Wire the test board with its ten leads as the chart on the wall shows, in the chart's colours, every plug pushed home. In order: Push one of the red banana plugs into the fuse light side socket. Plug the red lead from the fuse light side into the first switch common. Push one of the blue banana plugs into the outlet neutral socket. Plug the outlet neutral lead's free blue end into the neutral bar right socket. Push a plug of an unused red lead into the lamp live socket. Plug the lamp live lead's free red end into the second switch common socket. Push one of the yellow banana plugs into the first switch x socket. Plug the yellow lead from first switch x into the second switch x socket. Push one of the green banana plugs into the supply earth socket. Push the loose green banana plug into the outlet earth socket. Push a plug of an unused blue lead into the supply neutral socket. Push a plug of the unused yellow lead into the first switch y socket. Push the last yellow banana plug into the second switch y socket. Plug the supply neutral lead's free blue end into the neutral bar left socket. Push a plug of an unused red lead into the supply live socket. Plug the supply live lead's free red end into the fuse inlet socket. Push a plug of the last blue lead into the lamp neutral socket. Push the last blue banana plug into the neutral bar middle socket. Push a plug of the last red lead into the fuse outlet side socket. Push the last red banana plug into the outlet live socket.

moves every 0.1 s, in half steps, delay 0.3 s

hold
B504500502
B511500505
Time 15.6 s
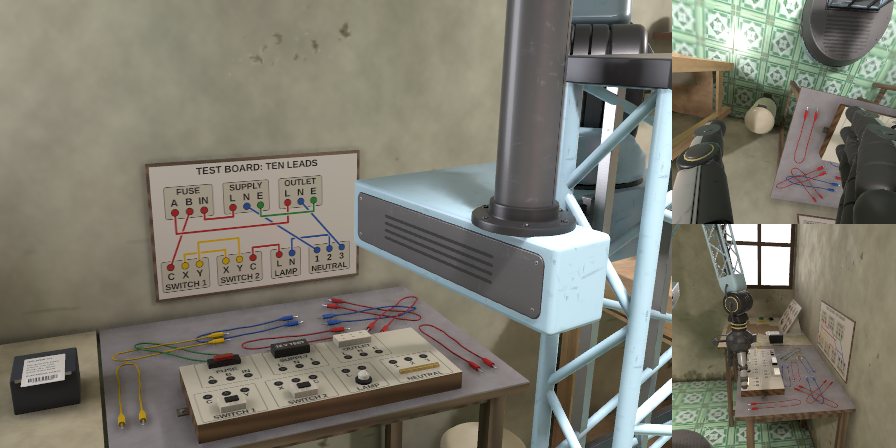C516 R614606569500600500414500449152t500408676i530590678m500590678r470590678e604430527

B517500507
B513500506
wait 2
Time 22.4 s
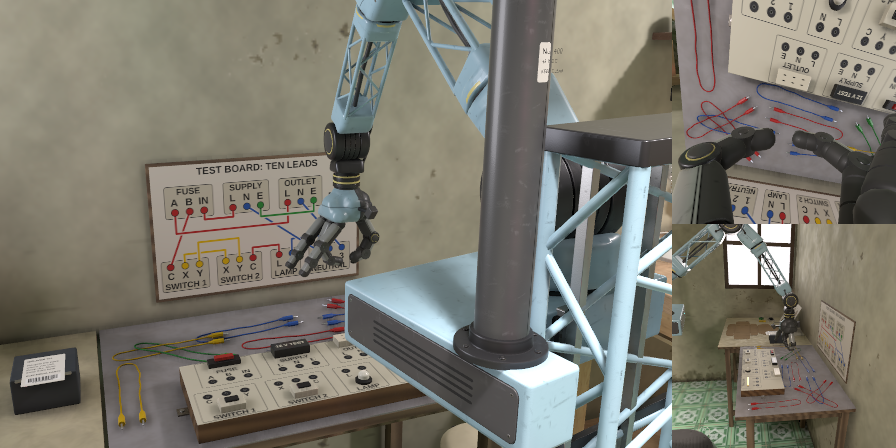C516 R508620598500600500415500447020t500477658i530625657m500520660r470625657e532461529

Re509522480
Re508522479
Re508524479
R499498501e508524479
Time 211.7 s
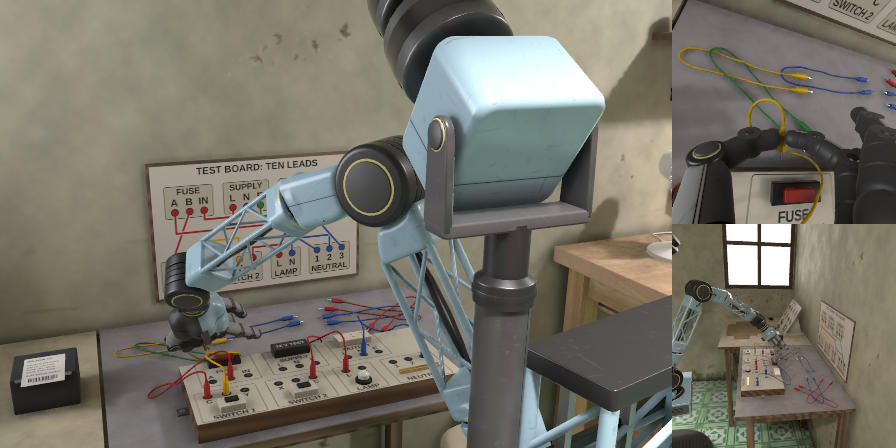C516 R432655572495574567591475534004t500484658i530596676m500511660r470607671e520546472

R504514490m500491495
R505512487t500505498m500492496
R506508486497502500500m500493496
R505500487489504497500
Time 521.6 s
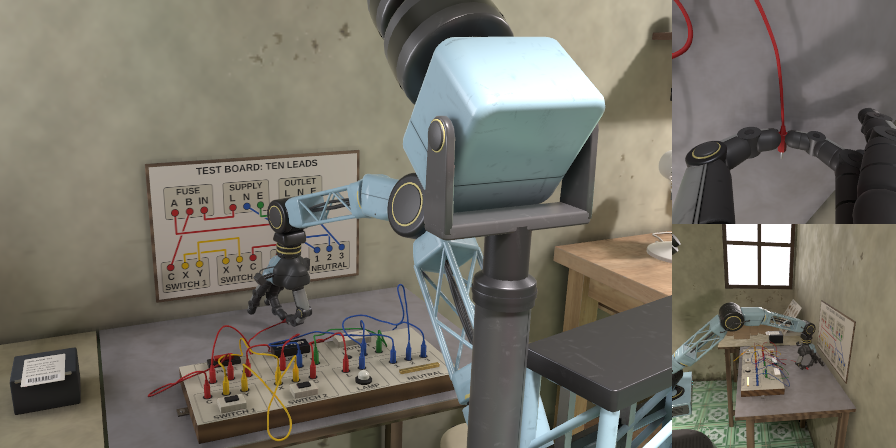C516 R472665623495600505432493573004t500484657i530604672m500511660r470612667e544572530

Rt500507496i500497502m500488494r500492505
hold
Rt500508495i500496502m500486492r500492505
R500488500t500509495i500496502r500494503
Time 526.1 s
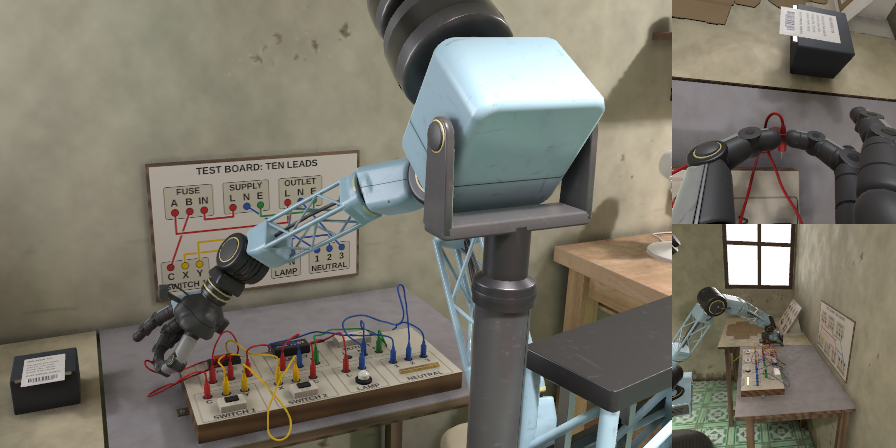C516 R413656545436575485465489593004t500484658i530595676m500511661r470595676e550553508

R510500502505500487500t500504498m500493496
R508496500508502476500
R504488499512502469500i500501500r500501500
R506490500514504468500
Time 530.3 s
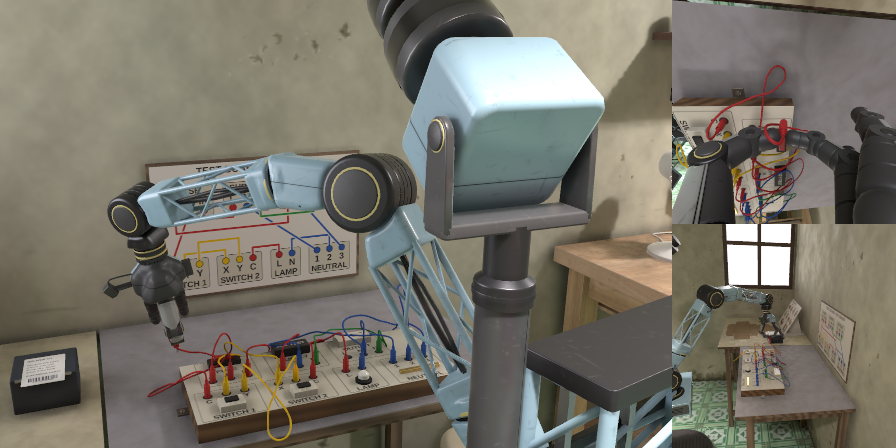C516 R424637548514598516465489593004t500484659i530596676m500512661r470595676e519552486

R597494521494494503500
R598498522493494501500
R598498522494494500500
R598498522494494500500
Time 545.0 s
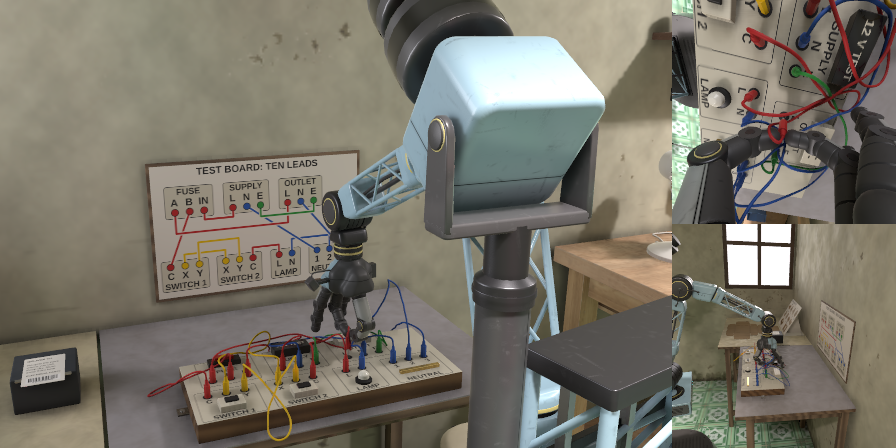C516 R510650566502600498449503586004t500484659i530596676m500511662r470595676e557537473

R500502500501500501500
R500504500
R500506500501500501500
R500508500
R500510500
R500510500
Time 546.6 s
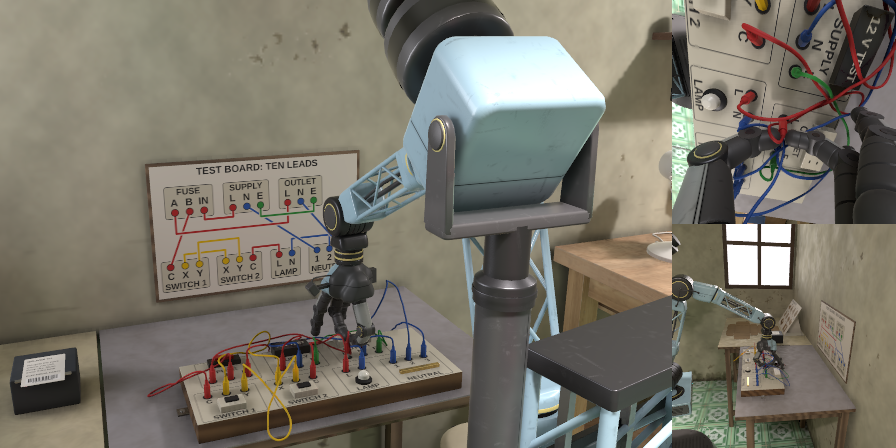C516 R510653566501600499449502586004t500484659i530596676m500511661r470595676e557537473

R500518500
R501518499
R501520499
hold
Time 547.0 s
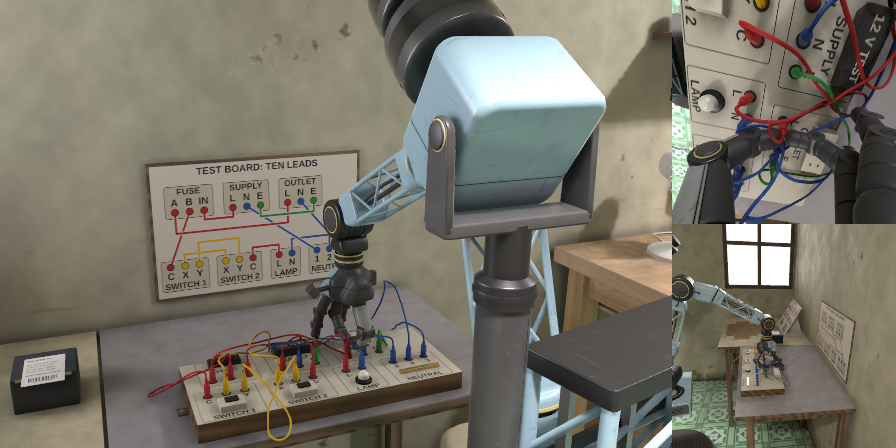C516 R510654566501600499449502586004t500484659i530596676m500512661r470595676e557537474

R500516500500500500500
hold
hold
hold
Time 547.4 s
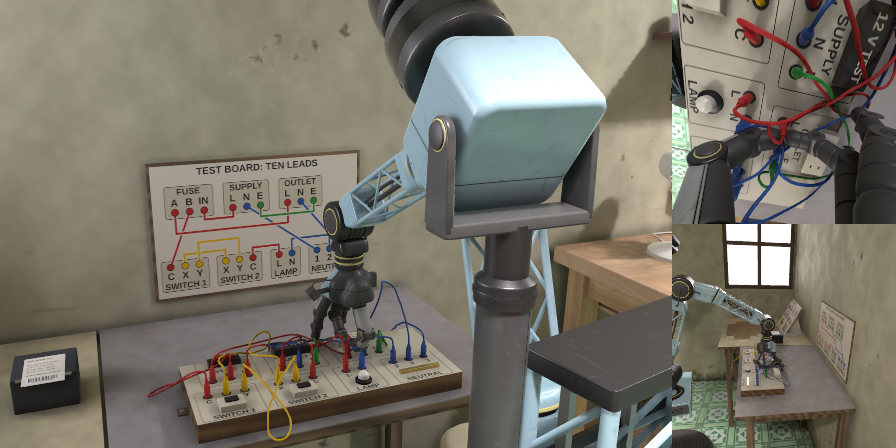C516 R510655566501600499449502586004t500484659i530596676m500512661r470595676e557537474

hold
hold
hold
R501514499
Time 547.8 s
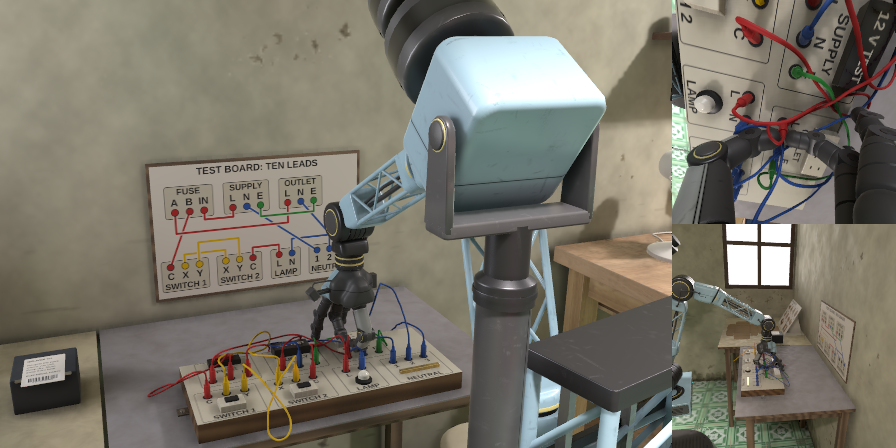C516 R510656566501600499449501586004t500484659i530596676m500512661r470595676e557537474

R501516499
hold
R500518500
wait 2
R501514499
R501510499
R500504500
R500500500
R500494500
R501490499
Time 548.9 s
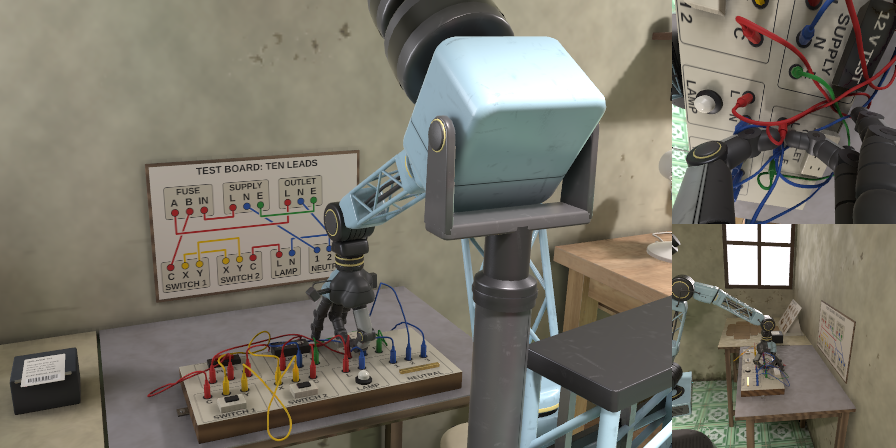C516 R510656566501600499449501586004t500484659i530596676m500511661r470595676e557537474

R500486500
R500484500
R500482500
R500484500
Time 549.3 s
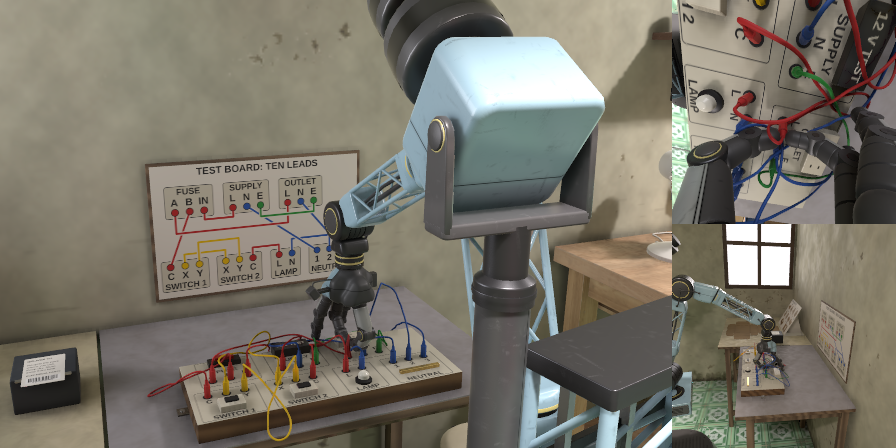C516 R510655566501600499449502586004t500484659i530596676m500511662r470595676e557537474

R500484500
R500488500
R500488500
R500488500
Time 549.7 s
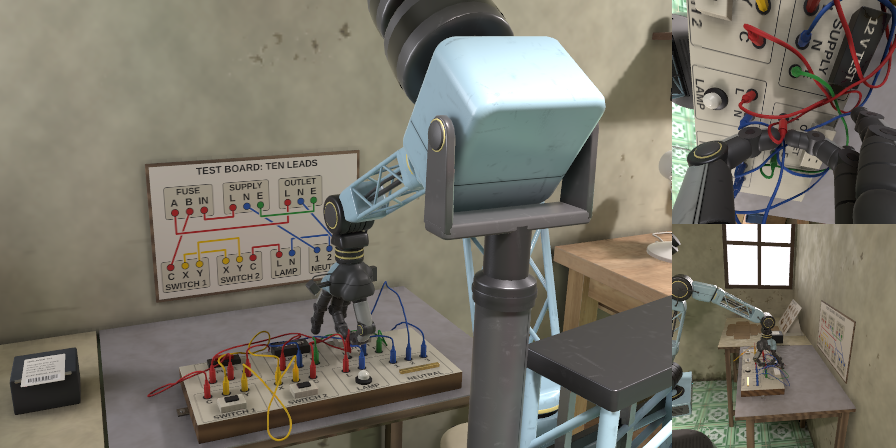C516 R510651566501600499449501586004t500484659i530596676m500511662r470595676e557537472

R500492500
hold
hold
hold
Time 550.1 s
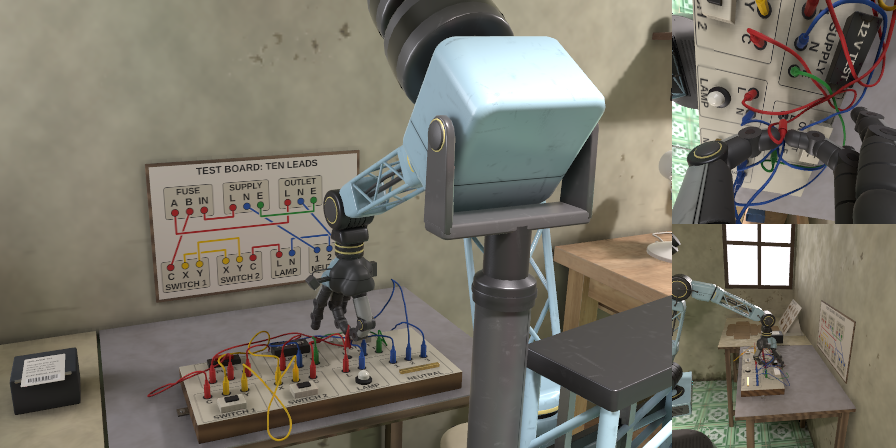C516 R510649566501600499449501586004t500484659i530596676m500511662r470595676e558537471

hold
hold
hold
R500486500
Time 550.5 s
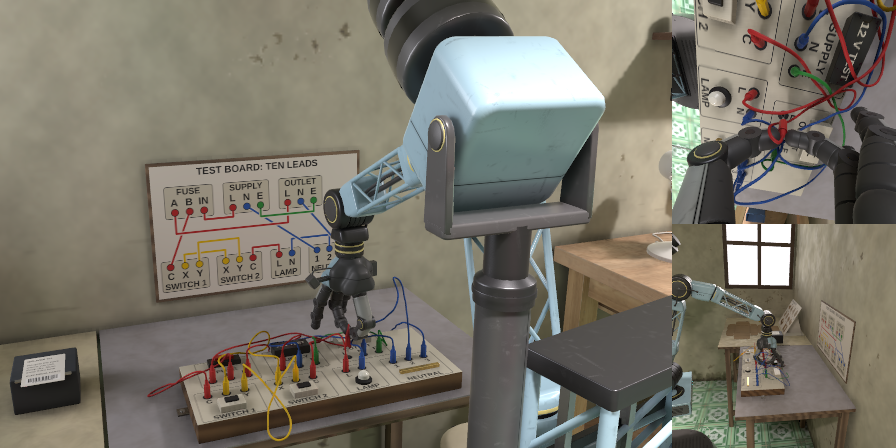C516 R510649566501600499449501586004t500484659i530596676m500511662r470595676e558537471

R500470500
R500454500499500501500
R500450500497500506500
R500456503493500513500
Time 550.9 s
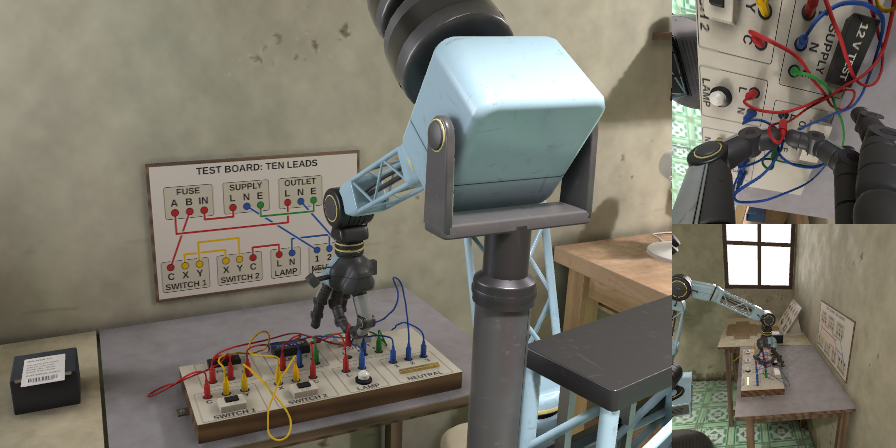C516 R510647566501600499449502586004t500484659i530596676m500511662r470595676e558537471

R501464504487502521500
R500472508481502529500
R498474507479502533500
R498476507478500535500
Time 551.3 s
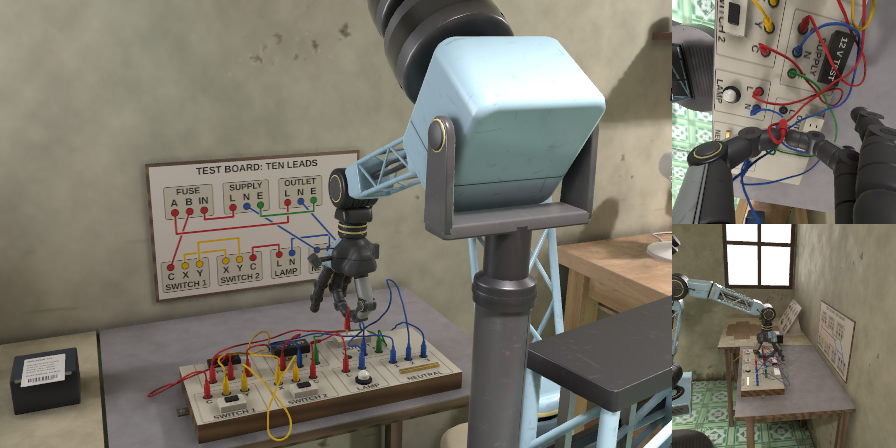C516 R509638566495600496449501586004t500484659i530596676m500511662r470595676e559536469

R498476507478500535500
R500476508478500535500
R501478507479502533500
R500480506482502531500
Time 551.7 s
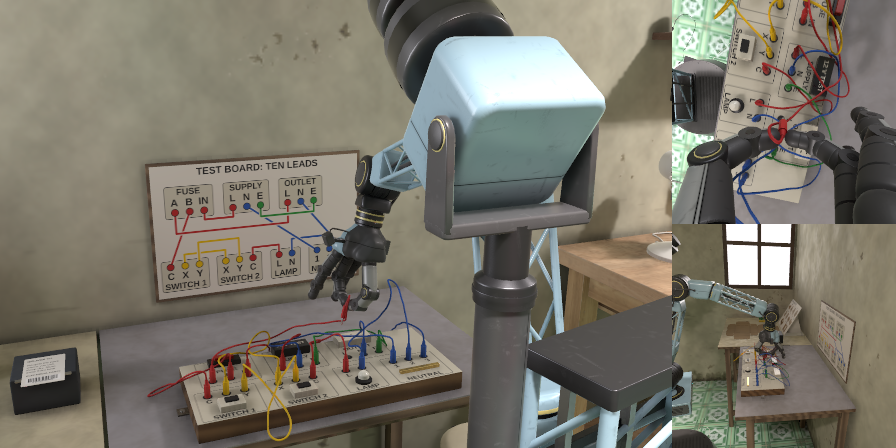C516 R508633566474595483449502586004t500484659i530596676m500511662r470595676e561537472

R500484506485502525500
R498492504490500515500
hold
hold
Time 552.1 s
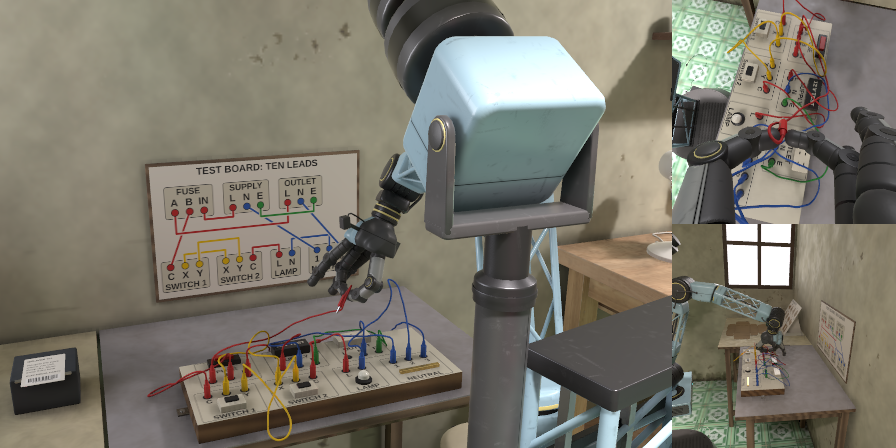C516 R508628568454584472449501586004t500484659i530596676m500511662r470595676e564538478

hold
hold
R497494500503500509500
R492486500505500517500e496496487
R487478501508500526500e498496483
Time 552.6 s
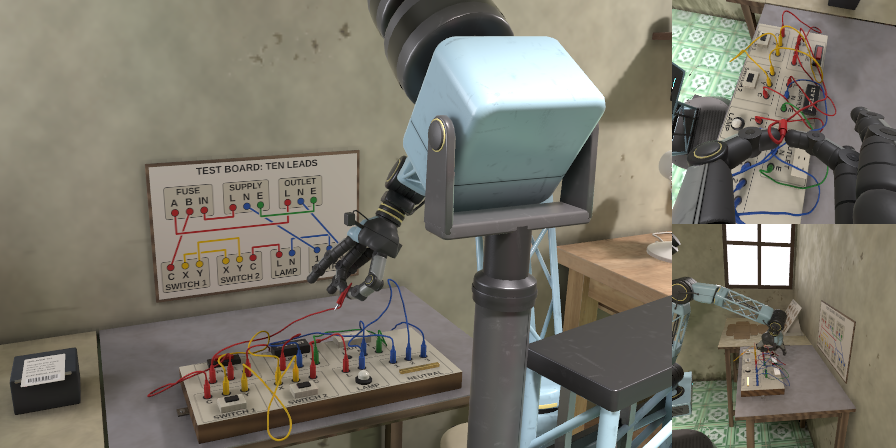C516 R508627568451581469449502586004t500484659i530596676m500511662r470595676e564539481

R483474502509498533500e500496486
R484472504509498536500e506496492
R484474504509498536500
R486478502509496530500
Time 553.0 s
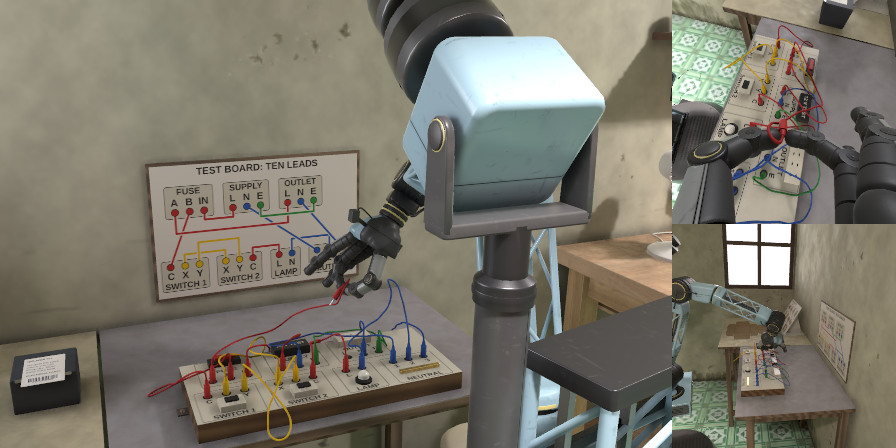C516 R505623568439574473449489586004t500484659i530596676m500511662r470595676e564538478

R491482503506496524500
R493490501
R496498501500500506500
hold
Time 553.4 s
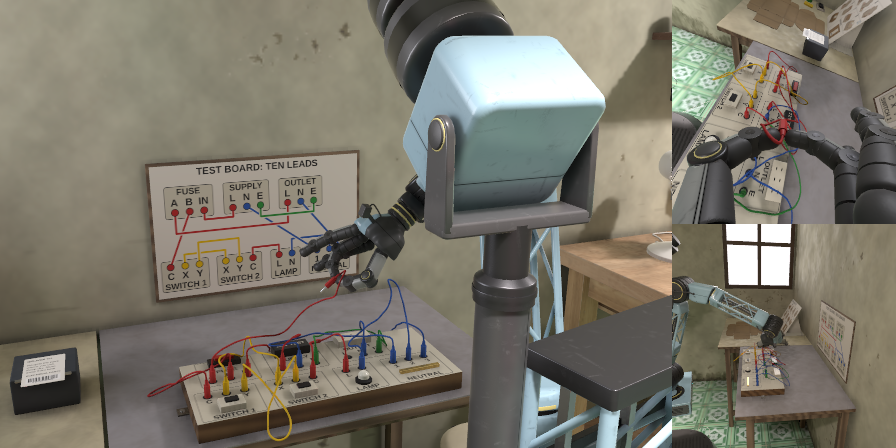C516 R502618569425562475451473583004t500484659i530596676m500511662r470595676e565538478

R501500499
hold
hold
R500500503502506493500
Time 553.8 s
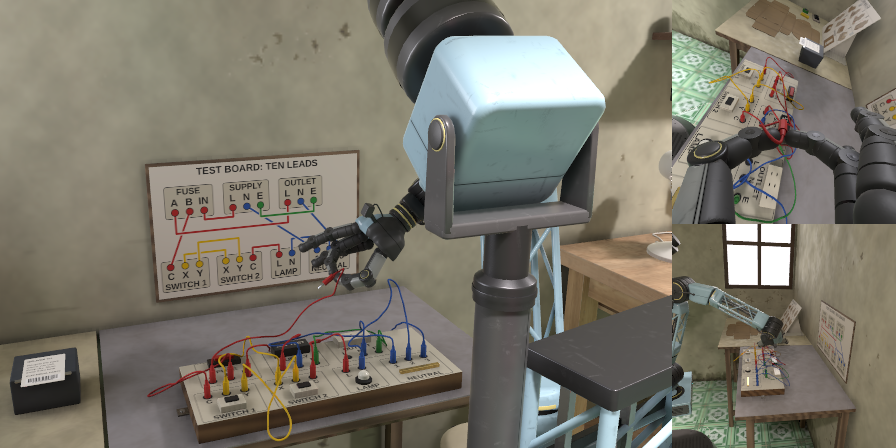C516 R501618569424560475452472583004t500484659i530596676m500511662r470595676e566538478

R500500506503514483500
R497498506506520475500
R497498508506526469500
R497500508505528465500
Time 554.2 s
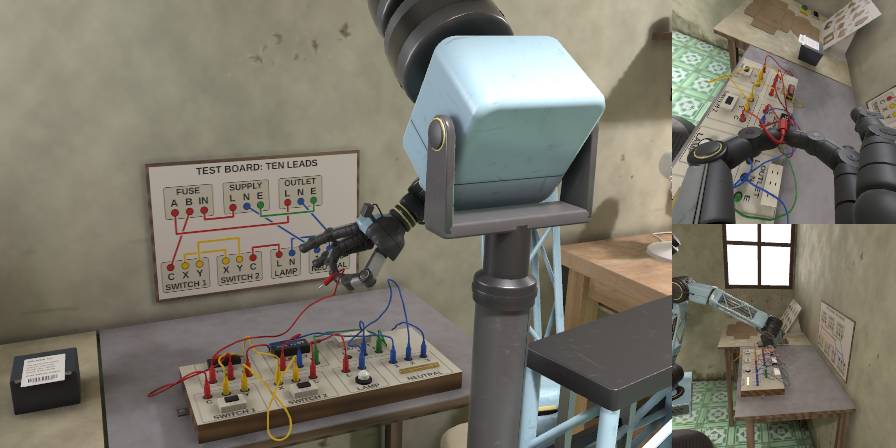C516 R501618570425562478453473584004t500484659i530596676m500511662r470595676e566538478

R498500510504528463500
R498500510504526463500
R497498508502526465500
R497500508501524463500
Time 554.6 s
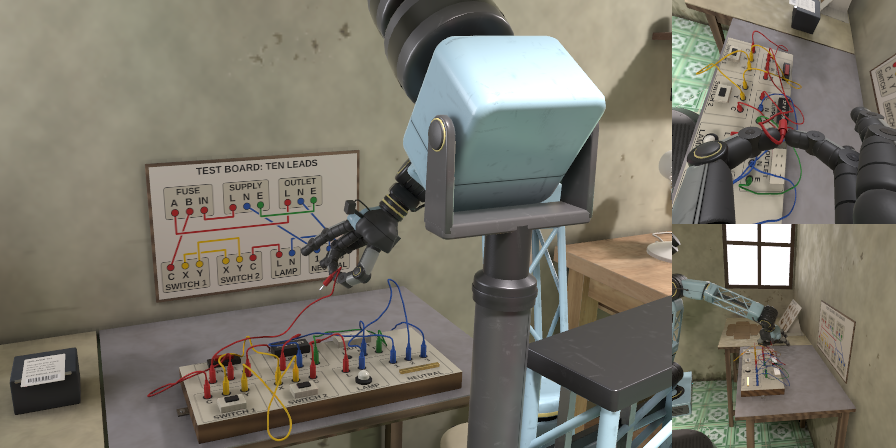C516 R501619571437577491463480591004t500484659i530596676m500511662r470595676e564535469

R496500510499524465500
R496500510498524463500
R497500508498524463500
R497502511495522463500
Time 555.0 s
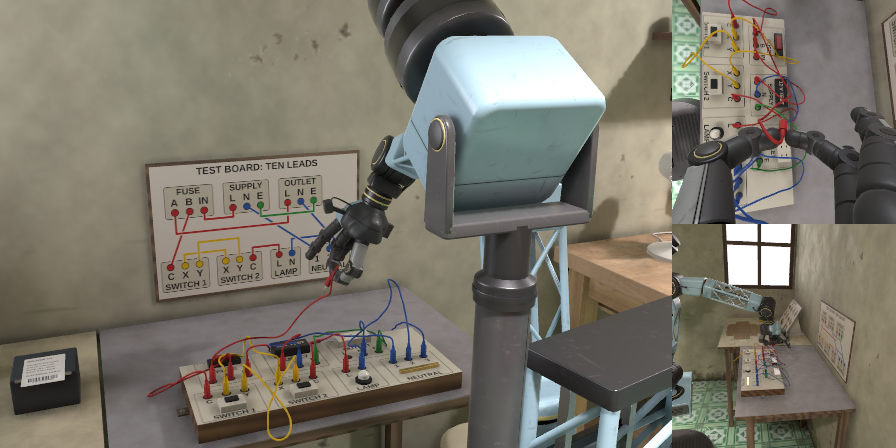C516 R501619574460592501477488597004t500484659i530596676m500511662r470595676e562535465

R497504511494520464500
R498504510494520464500
R500506506492518466500
R504514499494510473500
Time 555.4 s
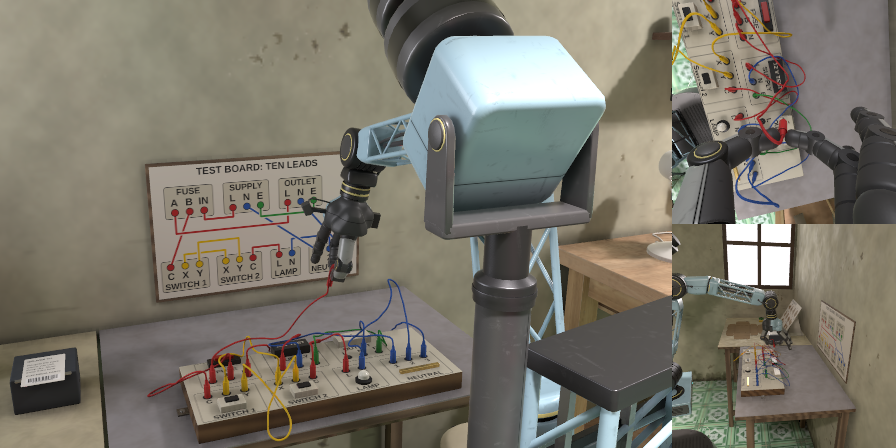C516 R502619576480598503489495599004t500484659i530596676m500511662r470595676e559535467

R510526493493502481500
R517534483496494490500
R523542481499490496500
R525546477500488497500
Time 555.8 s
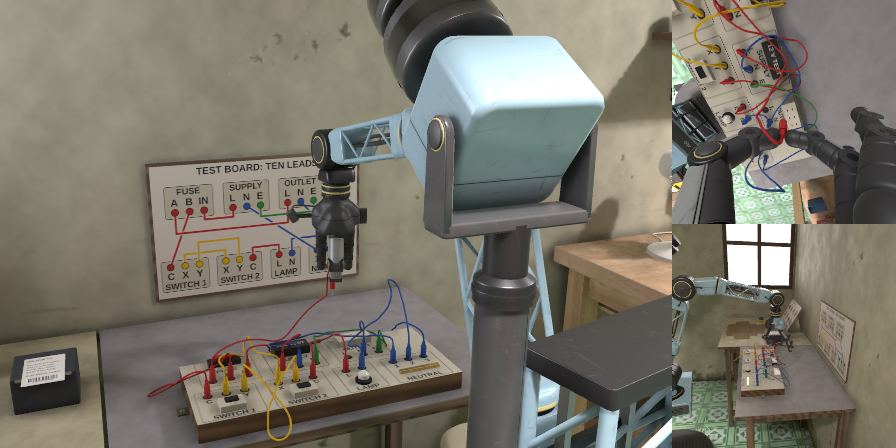C516 R502622576501600500499500600004t500484659i530596676m500511662r470595676e554538474

R525544477500488500500
R519538479500488500500
R517528483500490500500
R507516490
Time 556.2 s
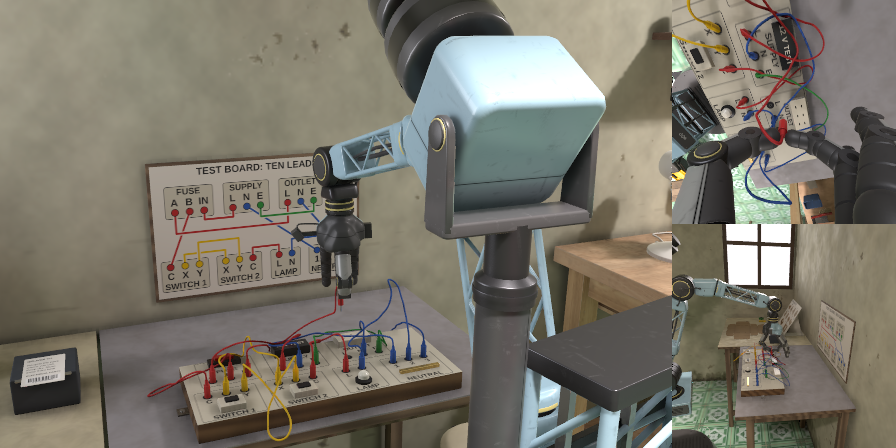C516 R507630572504600499492502600004t500484659i530596676m500511662r470595676e554537473

hold
R500500500
hold
hold
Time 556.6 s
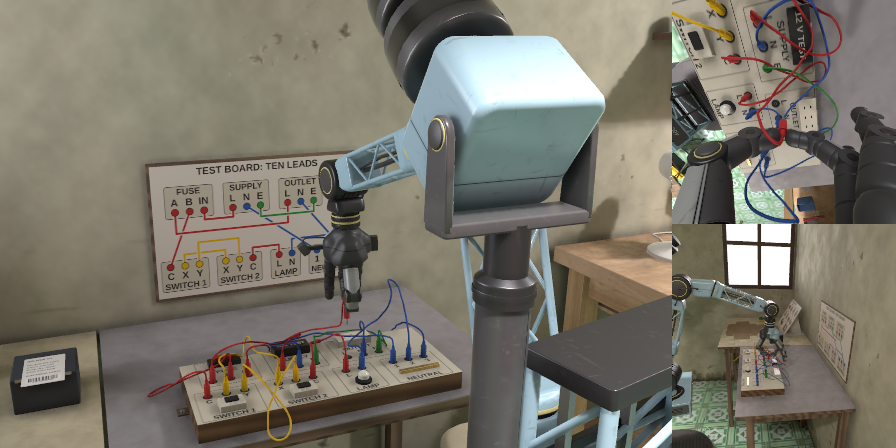C516 R509635570504600499487502599004t500484659i530596676m500511662r470595676e556536471

R502506496500492500500
R502512493500482503500
R502518487500472503500
R502522484500468503500
R502526484500468503500
R502528487500470503500
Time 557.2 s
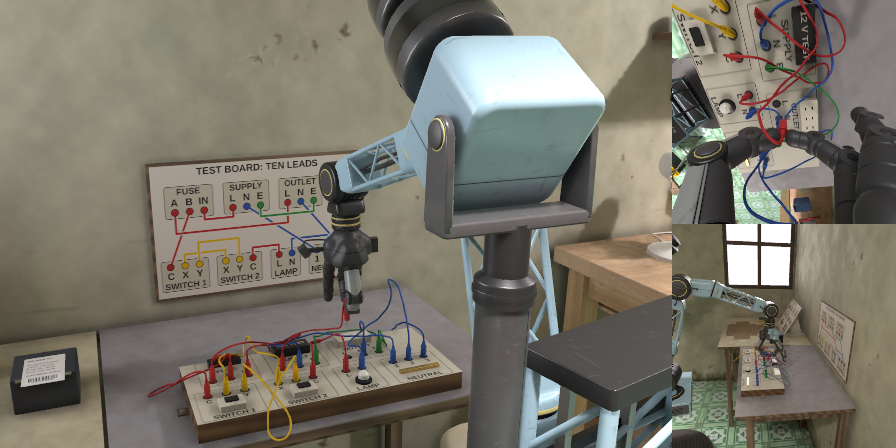C516 R509636569504600499481502598004t500484659i530596676m500511662r470595676e556536470

R503530492499480501500
R500532494500488500500
R500532497
R499532499
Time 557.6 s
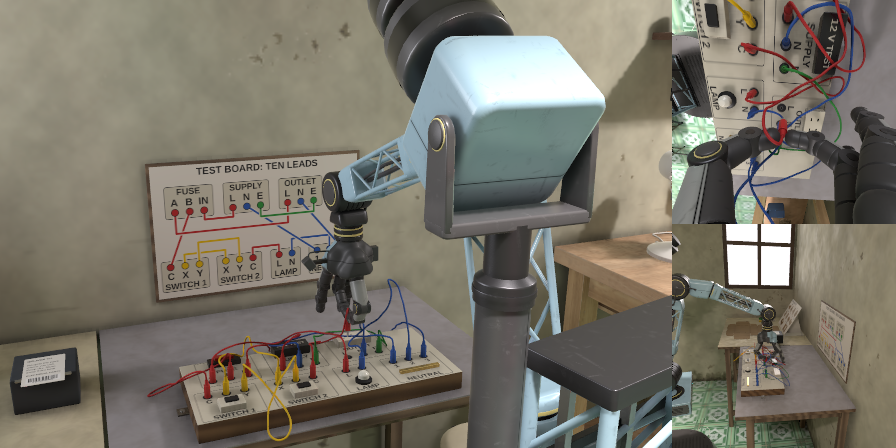C516 R510641566502600500460501592004t500484659i530596676m500511662r470595676e557536469

R500526500
R501520501
R501510499
hold
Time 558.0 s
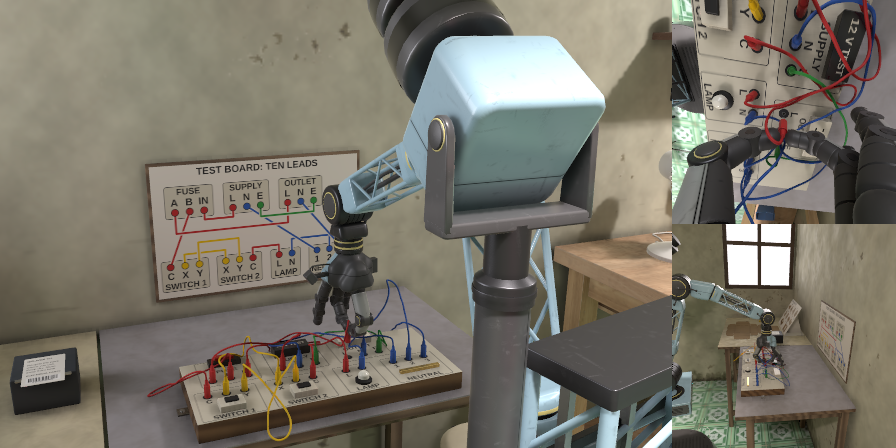C516 R510647565502600500455501590004t500484659i530596676m500511662r470595676e556536470

R500500500
hold
hold
hold
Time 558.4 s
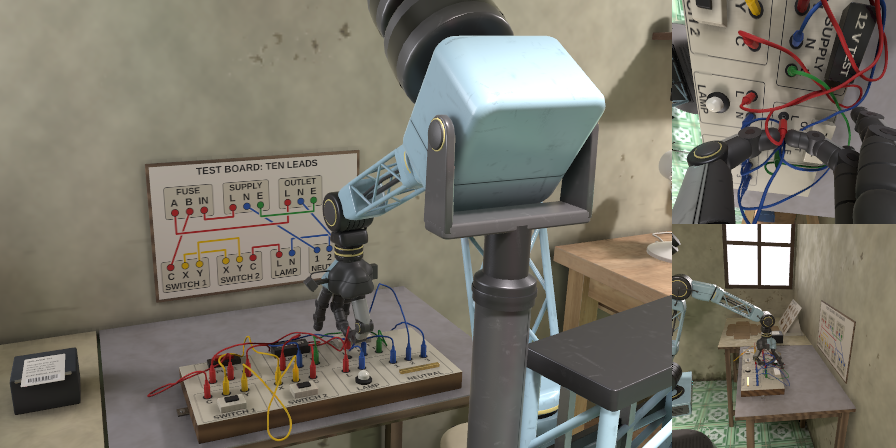C516 R510650565502600500456501590004t500484659i530596676m500511662r470595676e556536471

hold
hold
hold
hold
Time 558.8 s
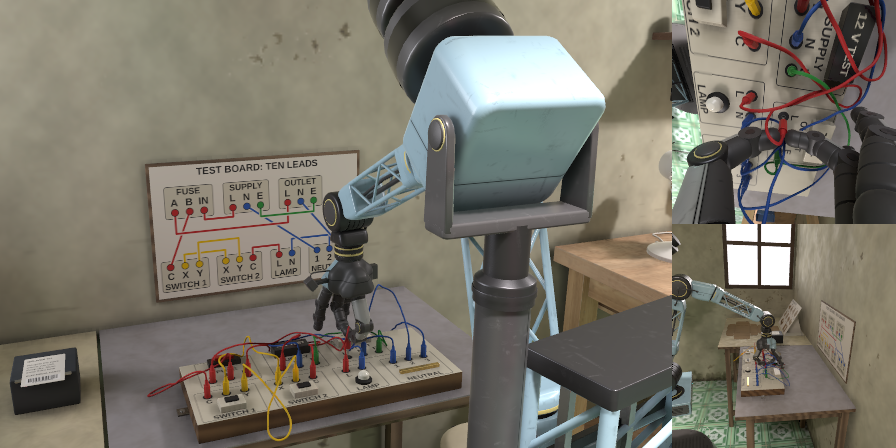C516 R510650565502600500456501590004t500484659i530596676m500511662r470595676e556536471

R500504500
R501506501
R501508501
R500508500
R500508500
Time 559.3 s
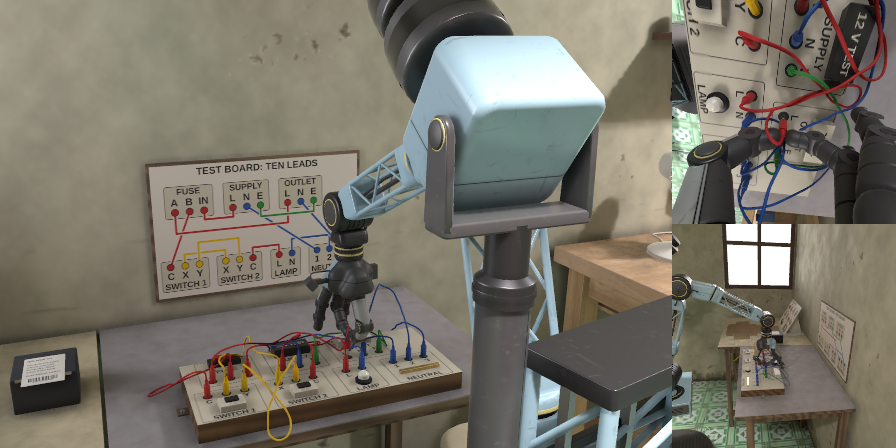C516 R510650565502600500456501590004t500484659i530596676m500511662r470595676e556536471

R500508500
R500508500
R500508500
hold
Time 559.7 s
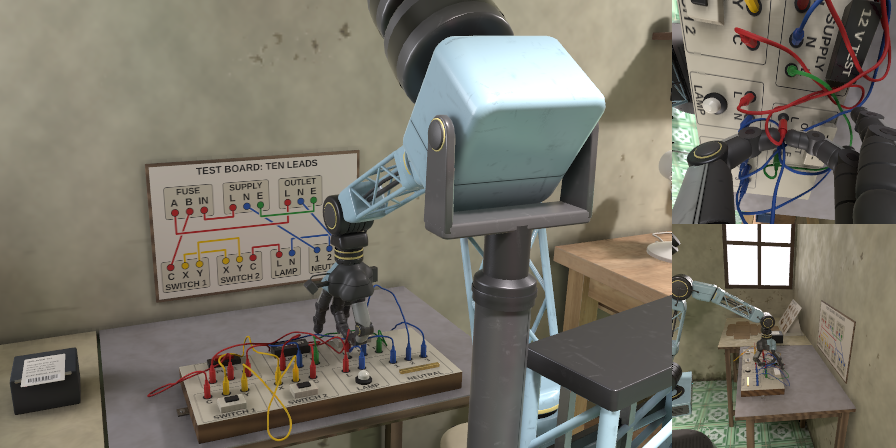C516 R510652566502600500456501590004t500484659i530596676m500511662r470595676e556537472

hold
hold
R500506500
R500510500
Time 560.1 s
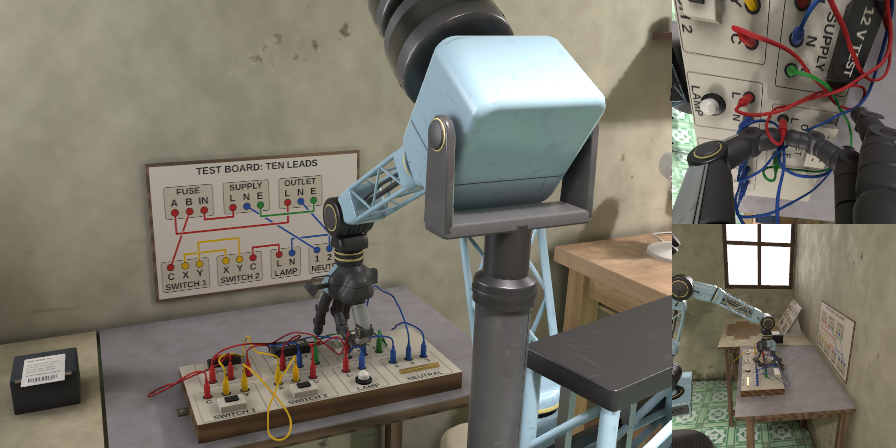C516 R510653566502600500456501590004t500484659i530596676m500511662r470595676e556537472

R500514500
R500516500
R501514499
R500518500
R500520500
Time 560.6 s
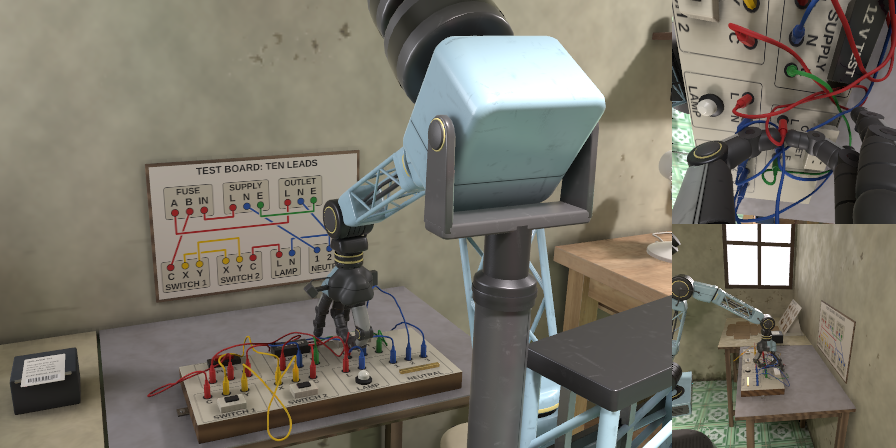C516 R510654566502600500456501590004t500484659i530596676m500511662r470595676e556537473

R500520500
R501516499
hold
hold
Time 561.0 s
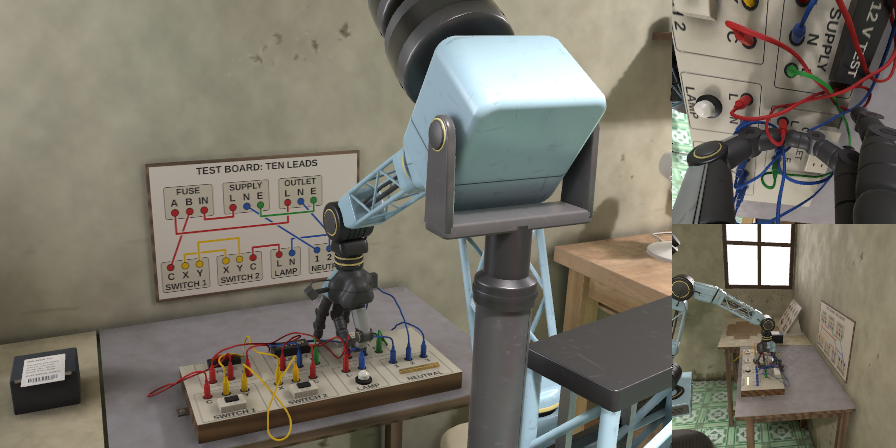C516 R510656566502600499456501590004t500484659i530596676m500511661r470595676e555537473

R500506500
R500500500t500517490i500499500m500475483
R500498500t500512493i500507496m500482488r500507497
Rt500501497i500517491m500497495r500516491
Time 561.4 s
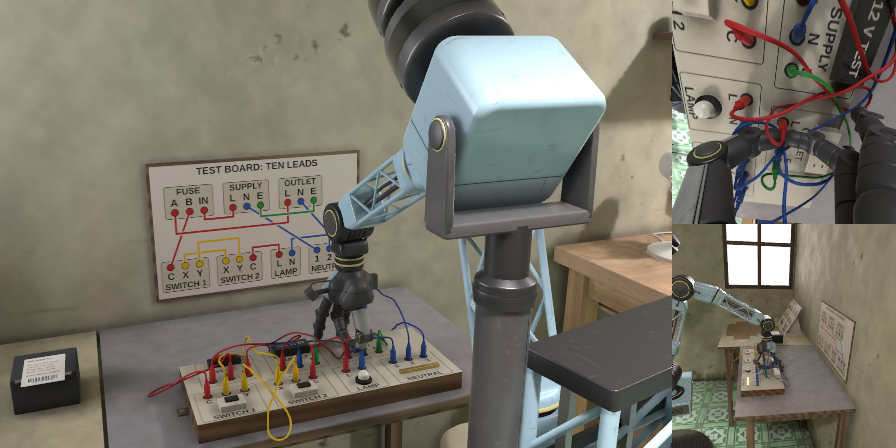C516 R510656566501600500456501590004t500484659i530596676m500511661r470595676e555537473

Rt500494500i500527482m500508498r500522487
Rt500492500i500521485m500510499r500517489
Rt500492500m500510501r500512491
Rt500494499i500505496m500505501r500509493
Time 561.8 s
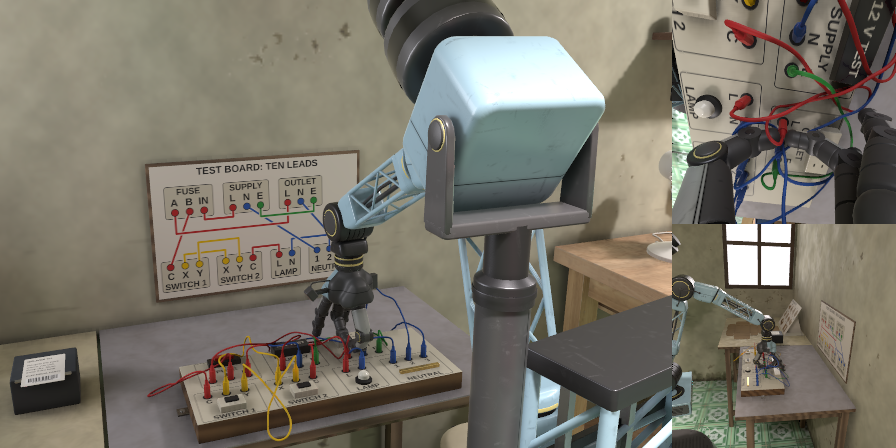C516 R510656566502600499456501590006t500483658i530612667m500512659r470610668e555537473

Rt500495499m500501500
hold
hold
hold
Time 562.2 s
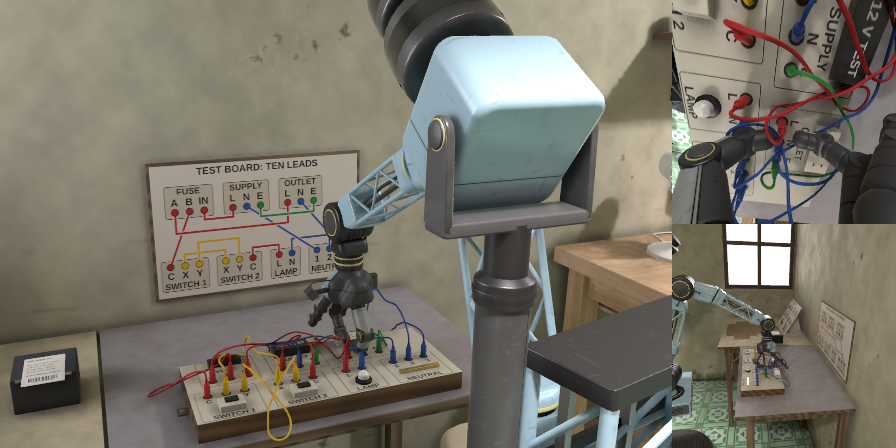C516 R510656566502600500456501590020t500478657i530625657m500521660r470624658e555537473

Rt500497502
hold
Rt500497502
hold
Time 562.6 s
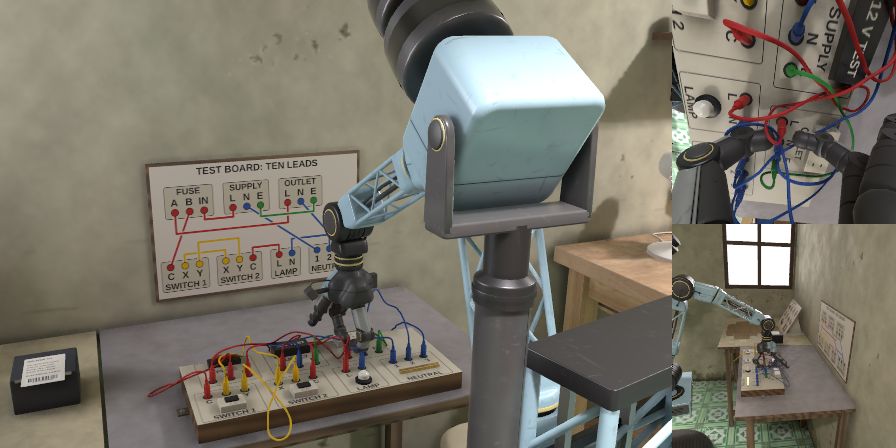C516 R510656566502600500456501590021t500477656i530625657m500521660r470625657e555537473

Rt500498502
hold
Rt500495502m500503500
R503494497t500490501m500506500
R506488500t500485502m500509500
R508480500t500481501m500511500
R510474502t500479504m500511504
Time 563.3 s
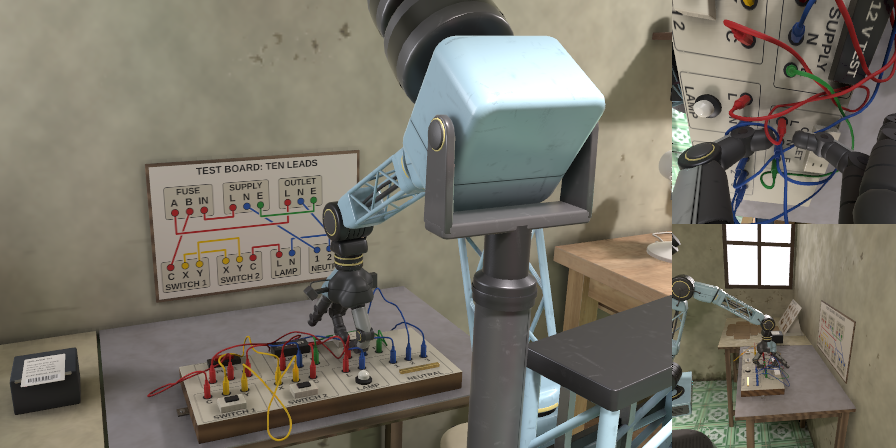C516 R510655566502600499456501590022t500476658i530625657m500522660r470625657e555537473

R508466503t500480508m500511509
R508460506t500490507
R505456509t500503504
R504452507t500508501
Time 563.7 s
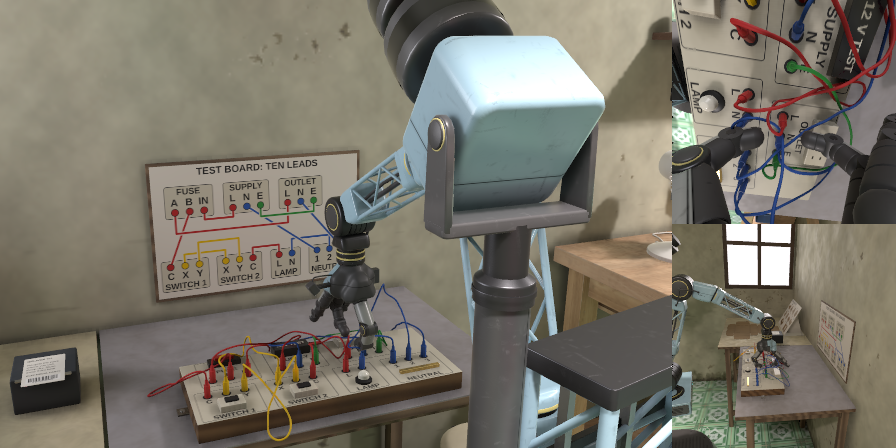C516 R511652566502600500456501590050t500460660i530625657m500533661r470625657e556537472

R496444510t500507500
R490436510t500505498
R484430512t500502499
R480428516
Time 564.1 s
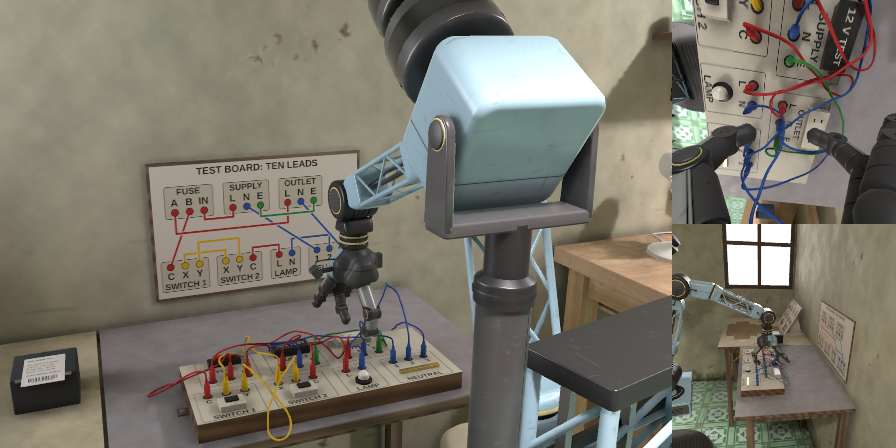C516 R512642568502600500456501590062t500455667i530625657m500540669r470625657e557536469

R468428530
R456428544499500501500
R449430554
R446428559
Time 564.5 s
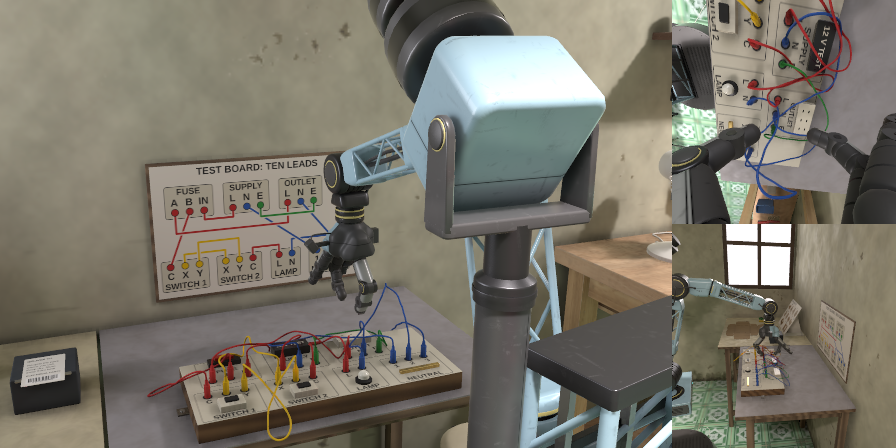C516 R510630570502600500456501590060t500457666i530625657m500540669r470625657e557536469

R445428561501500501500
R445430558
R453440550
R465454539
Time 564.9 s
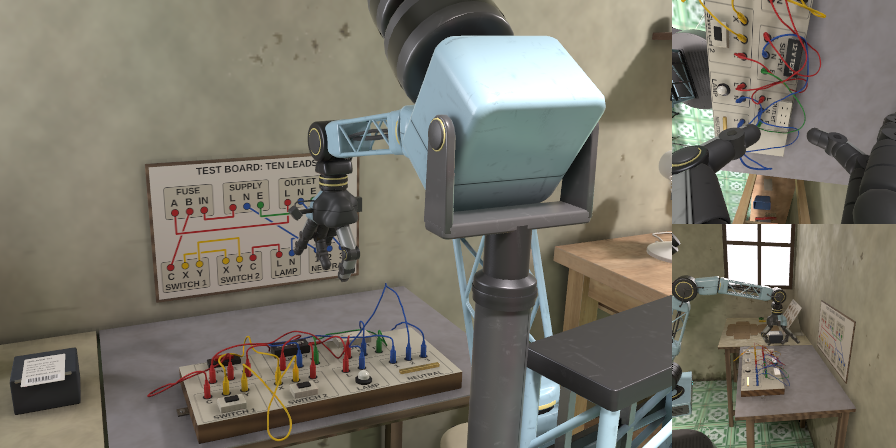C516 R500615580501600499456501590060t500457666i530625657m500540669r470625657e553539478

R480476522
hold
hold
hold
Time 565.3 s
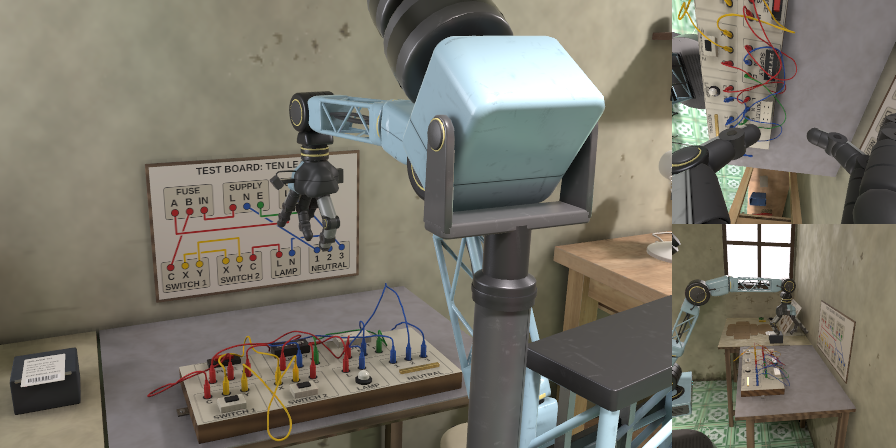C516 R491603590501600500456500590060t500458666i530625657m500540669r470625657e546544489

hold
hold
hold
hold
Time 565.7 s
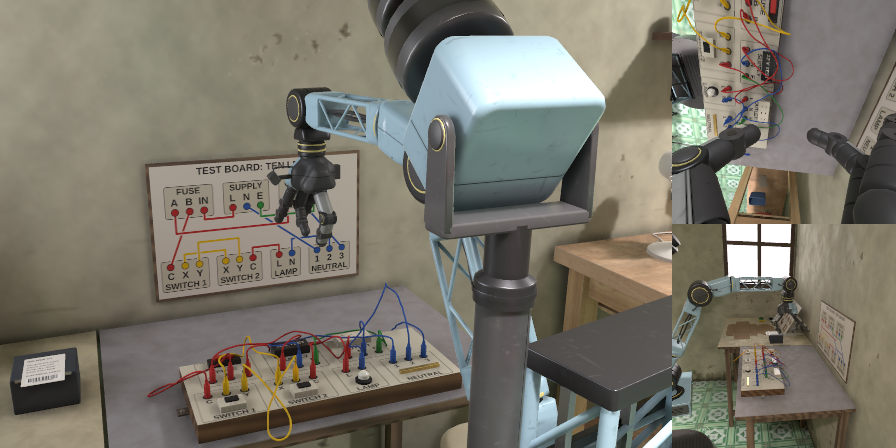C516 R490602591501600500456500590060t500458666i530625657m500540669r470625657e546545491

hold
hold
hold
hold
